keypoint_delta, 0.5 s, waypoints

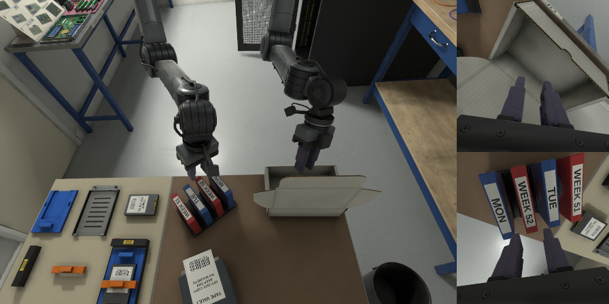R -134 557 322, -18 98 -4, -78 -17 -60, 32. L 164 574 337, -16 89 -42, 86 34 39, 26. Base. Camera 710, -7 82 57, 100 9 0

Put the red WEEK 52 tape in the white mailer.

R519511471502500498501500499 L500500500
